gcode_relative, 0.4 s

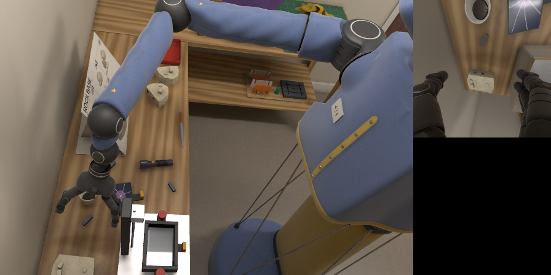R 842 68 161, 19 28 -94, -98 14 -16, 146, tips 0 -85 177, 15 83 178, -15 83 178. Base. Camera 722 578 1290, -20 -58 -79, -98 9 18

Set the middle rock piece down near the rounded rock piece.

G91 G1 X30.1 Y82.0 Z-18.2 A5.2 B4.4 C-0.6 S145.8
